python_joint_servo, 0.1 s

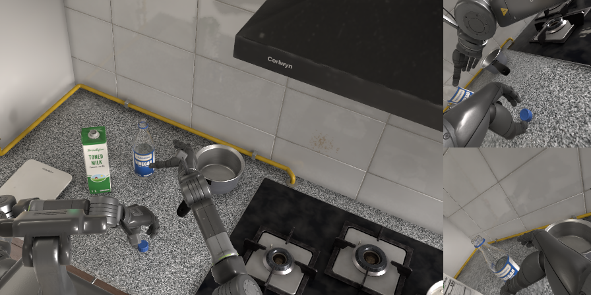R joints 61 6 -56 72 -144 35 -90, 632 147 159, 13 90 -41, 99 -14 0, 96, tips 15 -11 124, 21 104 125, 4 104 125, -12 105 122, -28 103 103. L joints 50 37 -58 128 36 -89 51, 406 86 55, 0 0 -100, -94 34 0, 40, tips 15 -20 125, 24 -74 126, 7 -74 125, -10 -40 66, -21 -39 60. Torso joints 317. Camera -335 -406 1330, 66 26 -71, 44 -89 8
right.servo_j([1.061, 0.110, -0.983, 1.264, -2.518, 0.610, -1.568])
right.gripper.move(0.096)
right.move_thumb(0.015, -0.011, 0.124)
right.move_index(0.021, 0.104, 0.125)
right.move_middle(0.004, 0.104, 0.125)
right.move_ring(-0.012, 0.105, 0.122)
right.move_little(-0.028, 0.103, 0.103)
left.servo_j([0.878, 0.651, -1.015, 2.233, 0.622, -1.558, 0.894])
left.gripper.move(0.040)
left.move_thumb(0.015, -0.020, 0.125)
left.move_index(0.024, -0.074, 0.126)
left.move_middle(0.007, -0.074, 0.125)
left.move_ring(-0.010, -0.040, 0.066)
left.move_little(-0.021, -0.039, 0.060)
torso.move(0.317)

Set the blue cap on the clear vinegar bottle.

right.move_thumb(0.015, -0.010, 0.123)
right.move_middle(0.004, 0.103, 0.125)
right.move_ring(-0.013, 0.105, 0.122)
left.servo_j([0.824, 0.661, -1.042, 2.214, 0.562, -1.501, 0.891])
left.move_thumb(0.015, -0.019, 0.125)
left.move_index(0.024, -0.075, 0.126)
left.move_middle(0.007, -0.075, 0.126)
left.move_ring(-0.010, -0.041, 0.066)
